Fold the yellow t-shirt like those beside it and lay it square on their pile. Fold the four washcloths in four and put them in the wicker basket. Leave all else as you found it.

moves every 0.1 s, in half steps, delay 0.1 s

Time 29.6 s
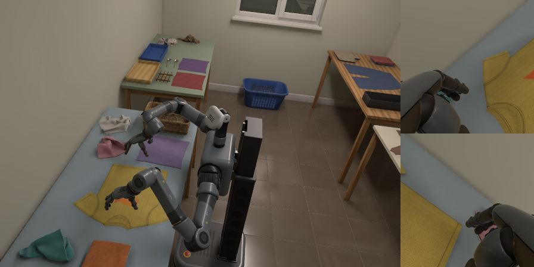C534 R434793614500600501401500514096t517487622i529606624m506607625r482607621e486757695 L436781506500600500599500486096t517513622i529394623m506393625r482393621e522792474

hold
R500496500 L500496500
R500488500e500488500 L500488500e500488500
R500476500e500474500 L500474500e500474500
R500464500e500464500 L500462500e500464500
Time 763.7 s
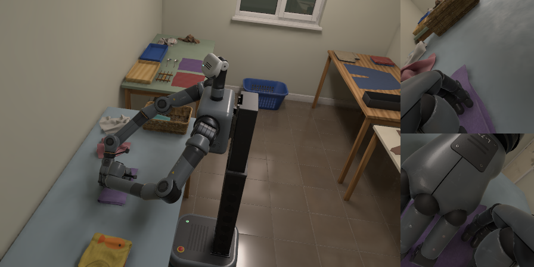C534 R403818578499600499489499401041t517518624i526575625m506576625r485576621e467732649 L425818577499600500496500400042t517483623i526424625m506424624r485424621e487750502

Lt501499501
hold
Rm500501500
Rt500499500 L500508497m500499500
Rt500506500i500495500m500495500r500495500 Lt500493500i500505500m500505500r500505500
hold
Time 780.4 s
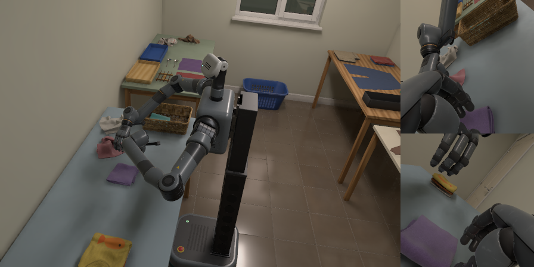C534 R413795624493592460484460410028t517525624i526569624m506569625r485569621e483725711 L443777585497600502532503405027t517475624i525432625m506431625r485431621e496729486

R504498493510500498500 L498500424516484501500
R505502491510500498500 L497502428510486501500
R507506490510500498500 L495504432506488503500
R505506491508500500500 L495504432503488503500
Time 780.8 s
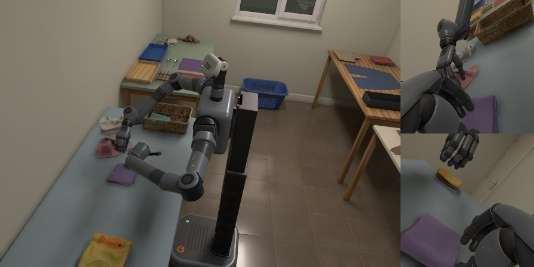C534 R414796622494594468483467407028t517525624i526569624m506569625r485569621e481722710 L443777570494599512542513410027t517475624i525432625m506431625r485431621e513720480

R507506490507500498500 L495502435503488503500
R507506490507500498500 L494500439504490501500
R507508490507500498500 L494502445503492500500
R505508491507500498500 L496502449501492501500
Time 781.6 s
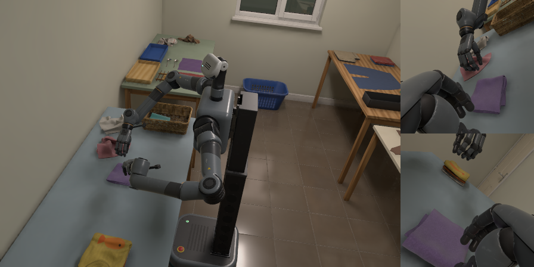C534 R417798619496597476483476405028t517525624i526569624m506569625r485569621e478718707 L441777550491598515551518416027t517475624i525432625m506431625r485431621e531723480

hold
hold
hold
hold
hold
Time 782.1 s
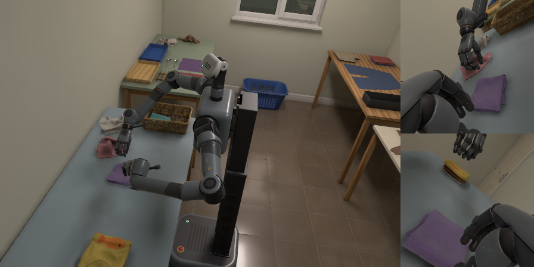C534 R417799619496597476483476405028t517525624i526569624m506569625r485569621e478718707 L441777550491598515551518416027t517475624i525432625m506431625r485431621e531723480

R500498500
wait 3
R504506493501498501500t500495500i500505501m500505500r500505500
R509514484t500489500i501511501m500511500r499511500
R512522478503498500500t500489500i501511500m500511500r499511500
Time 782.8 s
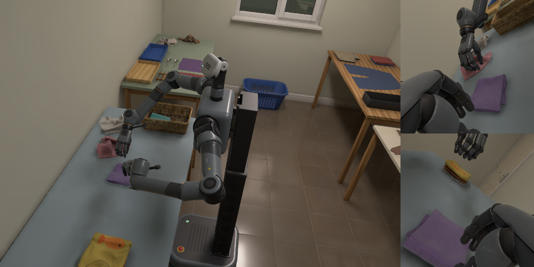C534 R418800618496597476484476404037t517520624i526574625m506574625r485574621e477719706 L441777550491598515551518416027t517475624i525432625m506431625r485431621e531723480

R512526478503498500500
R511530480503496500500
R511534483503496500500
R508534486503498500500
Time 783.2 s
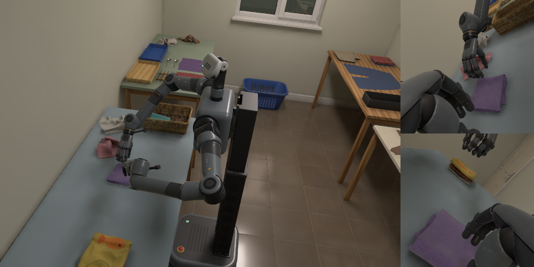C534 R420806613497598479486478403051t517513624i527581625m506581625r484581621e476722702 L441777550491598515551518416027t517475624i525432625m506431625r485431621e531723480

R507534490
R507530493
R503522497
R501512499
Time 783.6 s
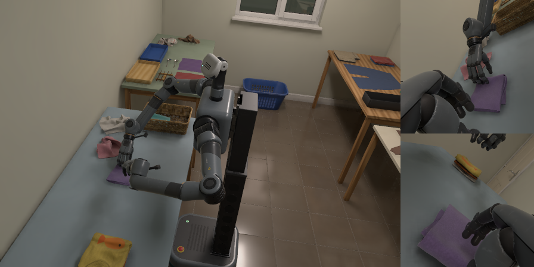C534 R421813612497598479486479403051t517513624i527581625m506581625r484581621e475727700 L441777550491598515551518416027t517475624i525432625m506431625r485431621e531723480

hold
R500500500
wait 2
R500506500
R500512500
R500514500501500499500
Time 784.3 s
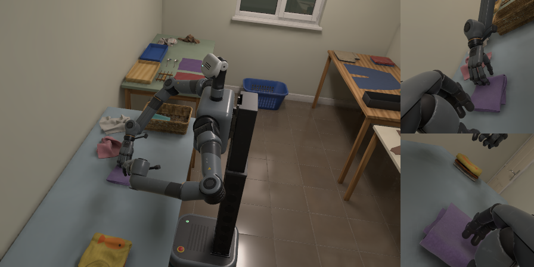C534 R421814611497598479486479403051t517513624i527581625m506581625r484581621e476728700 L441777550491598515551518416027t517475624i525432625m506431625r485431621e531723480

R500514500
R501514499
R501514499
R500510500
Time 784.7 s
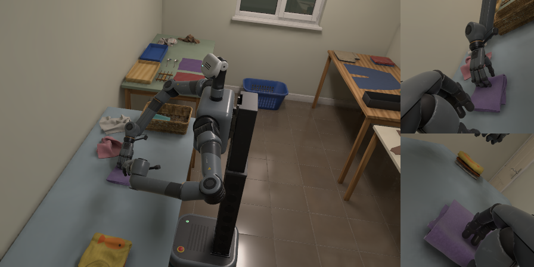C534 R421817611497598480486479403051t517513624i527581625m506580625r484581621e475730699 L441777550491598515551518416027t517475624i525432625m506431625r485431621e531723480

R500510500m500501500
R500508500
R500506500
hold
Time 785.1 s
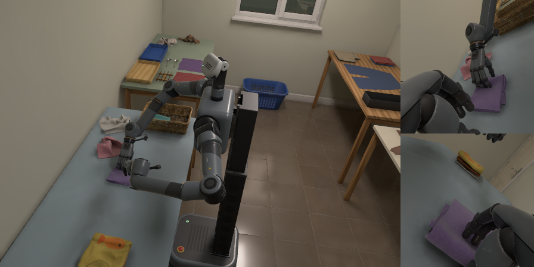C534 R421817611497598480486480403051t517513624i527581625m506581625r484581621e475730698 L441777550491598515551518416027t517475624i525432625m506431625r485431621e531723480

Rm500501500
hold
R500504500t499499499
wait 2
Rt500505500i500495500m500495500r500495500
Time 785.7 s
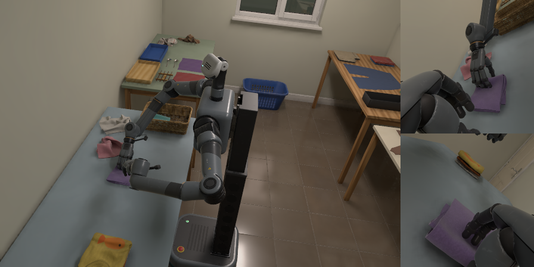C534 R421817611497598480486480403052t517512623i527581625m506581624r484581621e475730698 L441777550491598515551518416027t517475624i525432625m506431625r485431621e531723480

R500502497
R500504494i500495500m500495500r500495500
R498502493t500504500i500495500m500495500r500495500
R498502493i500495500m500495500r500495500
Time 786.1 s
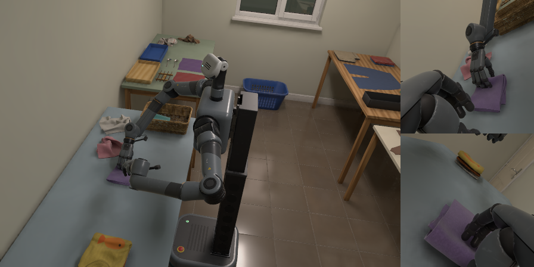C534 R421817610497598479486479403041t517517623i526575625m506575624r485575621e475730698 L441777549491598515551518416027t517475624i525432625m506431625r485431621e531723480

R500502494t500503500i500495500m500496500r500495500
R500504494t500503500i500495500m500496500r500495500
R498504493t500503500i500495500m500496500r500495500
R498504493t500503501i499495500m500496501r500495500
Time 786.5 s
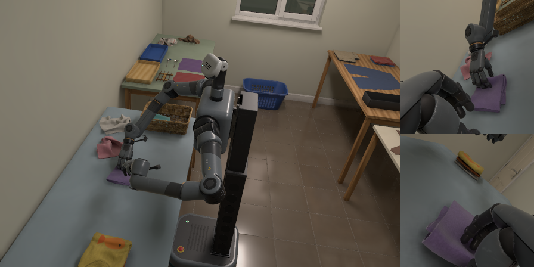C534 R421817608497598479486479403032t517521623i526569625m506569624r485569621e475730697 L441777550491598515551518416027t517475624i525432625m506431625r485431621e531723480

R500504494t500504501i500495500m500496501r500495500
R500504494t500504500i500495500m500496501r500495500
R500504494t500506500i499495500m500495500r500495500
R497506494t500506500i499494500m500495500r500495500
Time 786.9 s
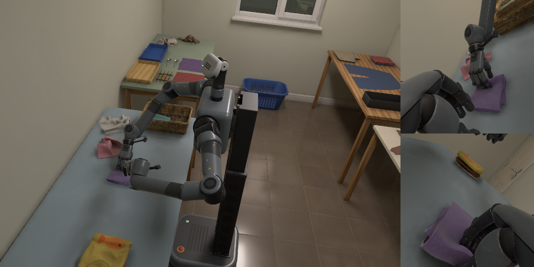C534 R421817607497598479486479403022t517525624i525563625m506563624r486563621e474730696 L441777550491598515551518416027t517475624i525432625m506431625r485431621e531723480

R497506494t500506500i499494500m500495500r500495500
R500504494t500507499i499493499m500495500r500495500
R500506494t500503499i499493499m500495500r500495500
R500506494i499493499m500495500r500494500
